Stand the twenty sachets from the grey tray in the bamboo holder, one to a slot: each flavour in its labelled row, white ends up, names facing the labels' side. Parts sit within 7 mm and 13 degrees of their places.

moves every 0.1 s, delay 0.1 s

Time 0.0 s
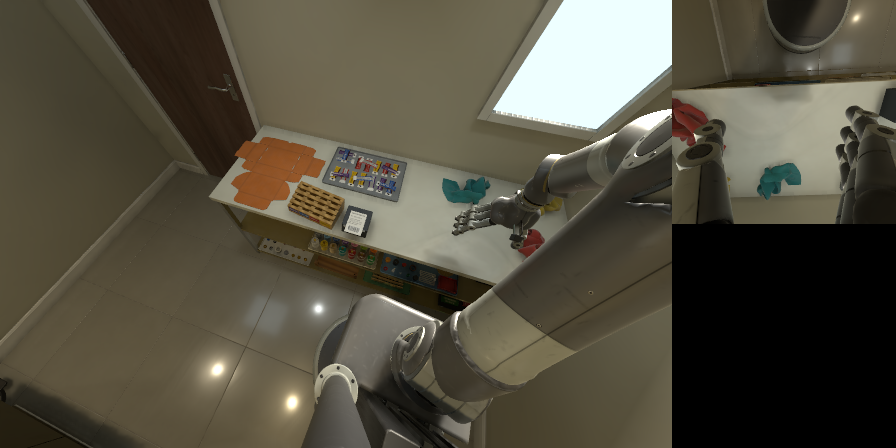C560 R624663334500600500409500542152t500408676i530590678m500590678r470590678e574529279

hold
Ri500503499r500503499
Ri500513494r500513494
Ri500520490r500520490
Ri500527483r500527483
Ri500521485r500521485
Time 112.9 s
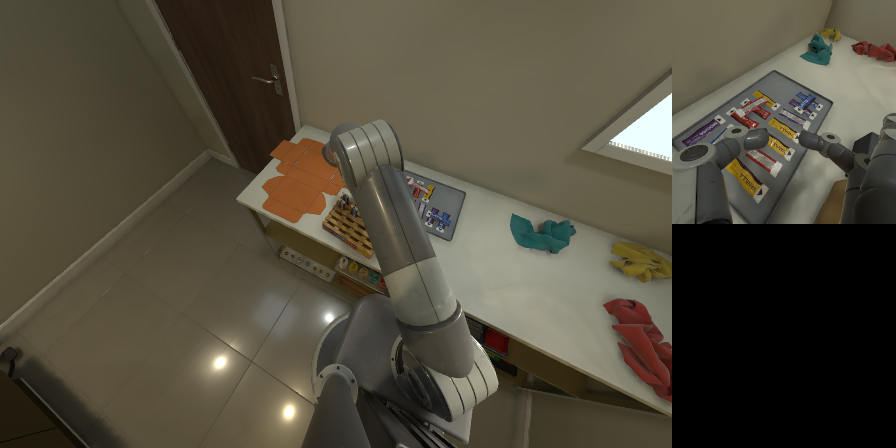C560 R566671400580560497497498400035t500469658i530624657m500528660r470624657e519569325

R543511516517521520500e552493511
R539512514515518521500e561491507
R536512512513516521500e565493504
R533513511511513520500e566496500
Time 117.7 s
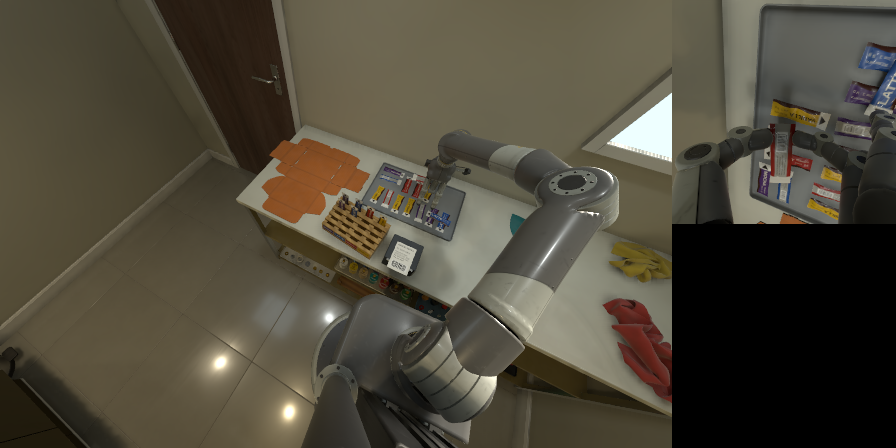C560 R611692415519593530473535410023t500474658i530614666m500520660r470614666e612581309

R506488498512478483500
R507489497510481483500
R507491497509483483500
R508492498509483483500
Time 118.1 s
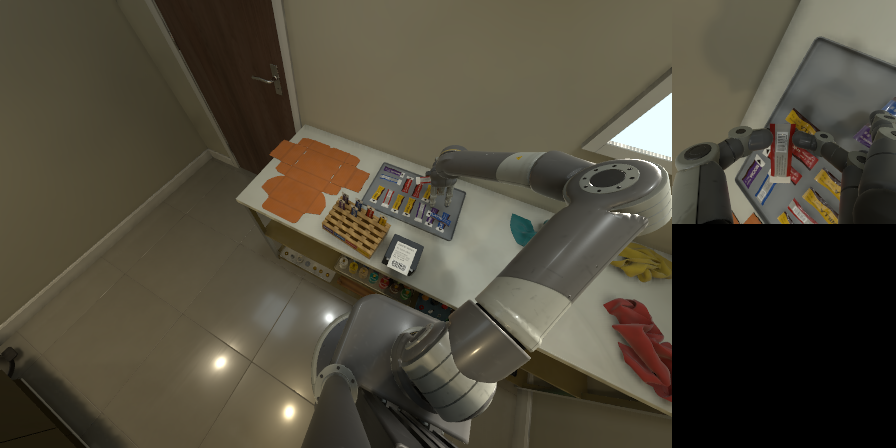C560 R613688415529582550508550414023t500474658i530614666m500520660r470614666e612573304

R510493498508483483500
R511494498509483481500
R512494498510483478500
R513494498511482476500
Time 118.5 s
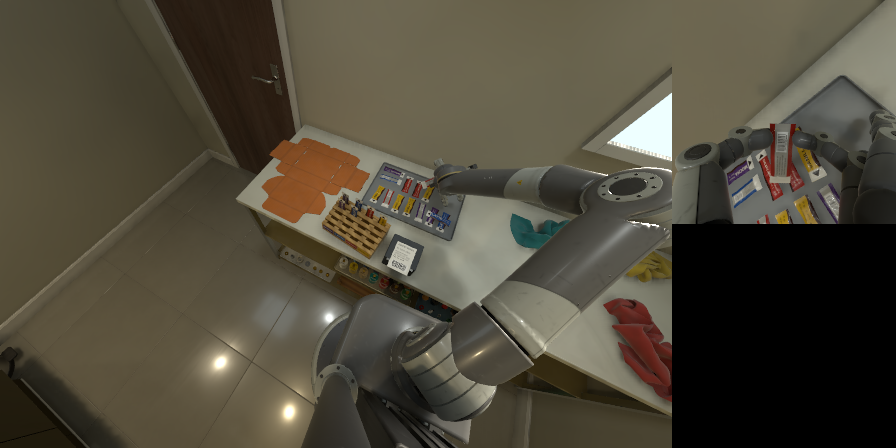C560 R618684414534565568544552427023t500474658i530614666m500520660r470614666e616572298

R515494499511481474500
R517495498512482473500
R519497498514483471500
R521501498515484470500
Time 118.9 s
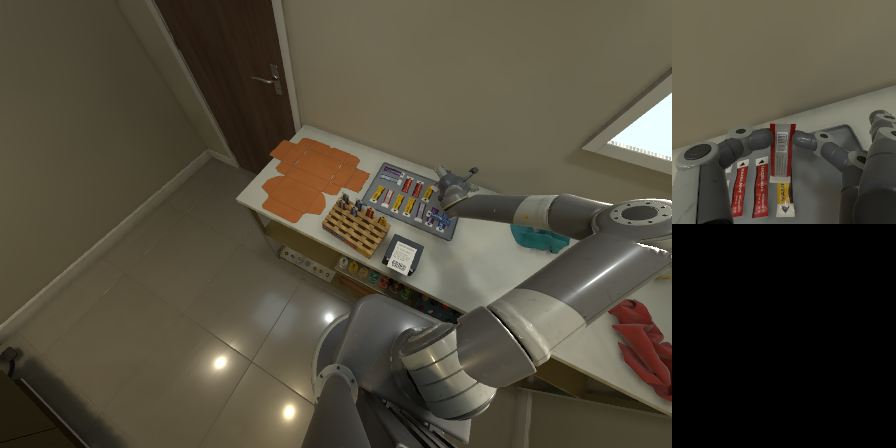C560 R624681413534539586580536452023t500474658i530614666m500520660r470614666e626582291

R523505498517486469500
R521510498517489471500
R516517498512493480500t500502499i500499501r500499500
R511520498507497490500
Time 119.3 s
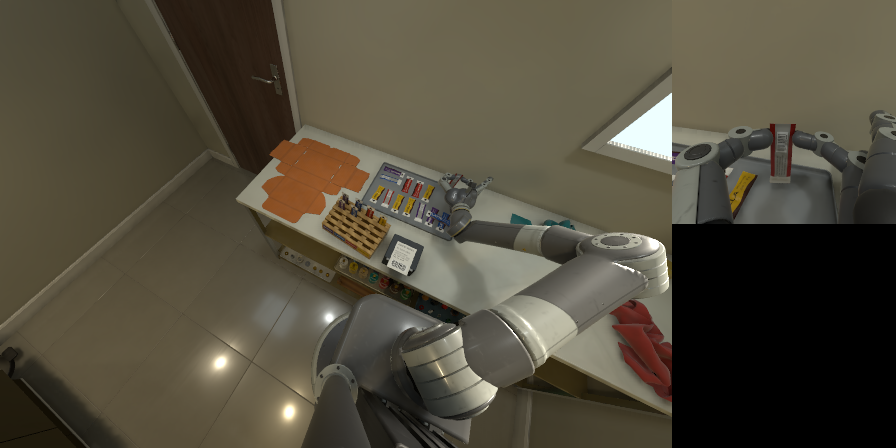C560 R633684412526506597596505474023t500474658i530614666m500520660r470613666e634601286

R505517499503499496500
R501512497
R499508492499501500500
R498506487497501501500
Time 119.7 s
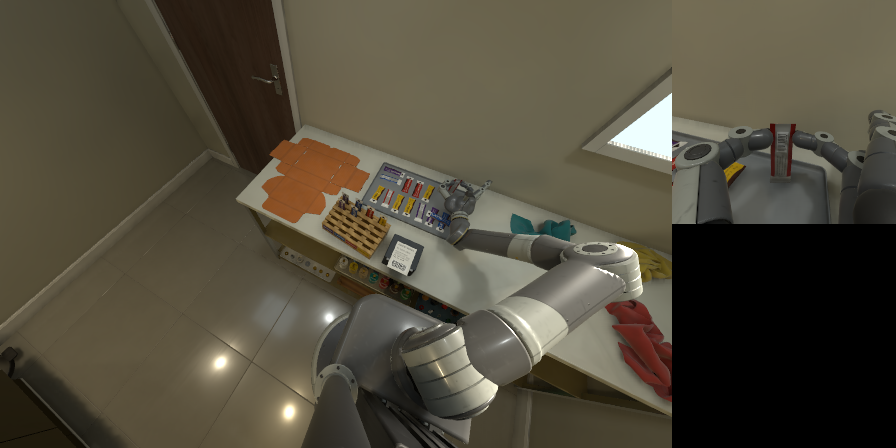C560 R634690411524501597597500476023t500474658i530613667m500521660r470613666e636612286

R497507483493500501500
R496509482488500501500e498472499
R496511482483501502500e492458505
R496511484477501503500e485448510
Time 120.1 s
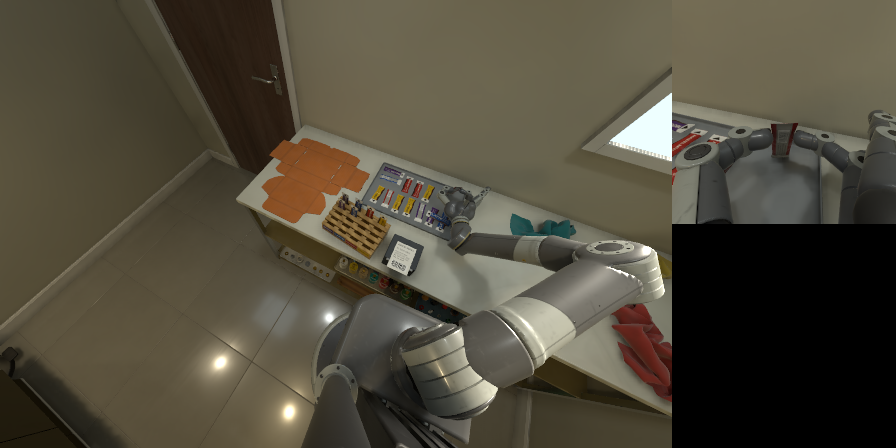C560 R633694404524514596597499476024t500474658i530613667m500522661r470613666e636606284

R497512487472501504500e474438518
R498512489469501505500
R498511492468502505500
R498509494469502505500
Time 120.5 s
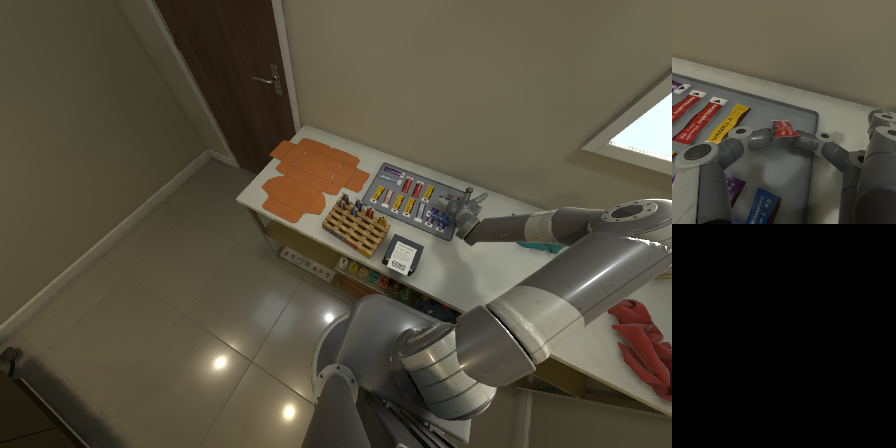C560 R632702397523557579597495476022t500475657i530613667m500520660r470613666e621576294

R498507496472502505500i500500499m500497499
R499506497474502505500t500501500
R499505499475502505500i500512491m500499500r500512491
R498505500475502505500t500501500i500508494m500499500r500508495
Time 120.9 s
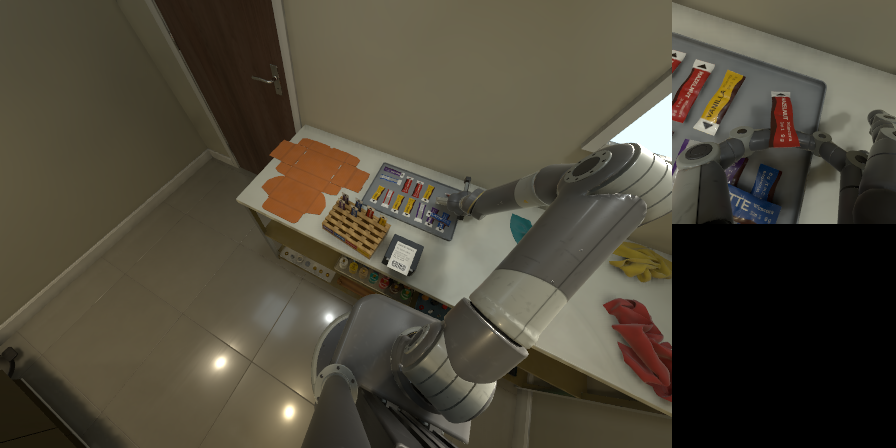C560 R631706394518585550597493476018t500476657i530616664m500518659r470616664e600565309

R498506500476502506500t500502500i500501499r500502499
R498506500476502505500i500498502r500495504
R499506499477501505500r500497502
R499504501478501504500m500501500r500498501
